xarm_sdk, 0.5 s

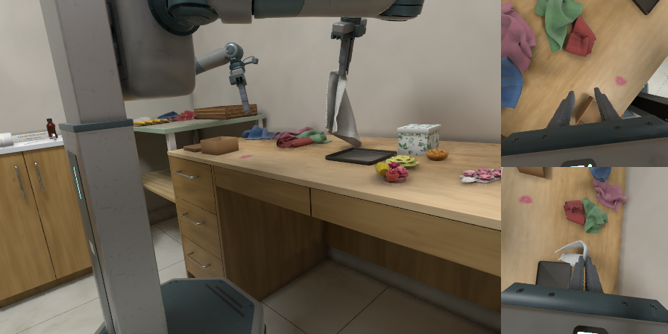R 683 -176 1016, 20 31 -93, 98 -4 20, 5. L 554 236 904, 0 -22 -97, -66 -73 17, 49. Base. Camera -282 -832 962, 60 77 -23, 77 -63 -9
right.set_servo_cartesian([682.9, -175.8, 1016.3, 167.7, -18.3, 91.8])
right.set_gripper_position(33)
left.set_servo_cartesian([554.2, 235.6, 904.2, 170.2, -8.5, -40.7])
left.set_gripper_position(323)
base.move(0.0, 0.0, 0.0)

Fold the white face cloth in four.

right.set_servo_cartesian([590.8, -133.9, 1073.0, 168.0, -28.2, 93.2])
right.set_gripper_position(32)
left.set_servo_cartesian([524.6, 228.3, 908.8, 168.1, -19.6, -56.4])
